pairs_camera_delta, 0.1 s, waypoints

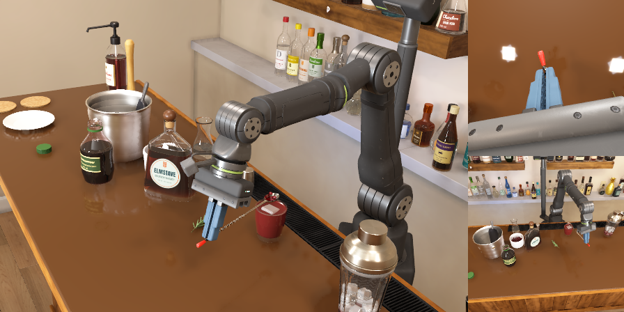R -45 149 1116, -25 95 19, -78 -31 54, 4. Camera 747, 4 -90 -44

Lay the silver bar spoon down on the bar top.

position x=-1 y=-1 z=+0 rotation rx=+0.5 ry=+0.1 rz=+0.2 grip=-4
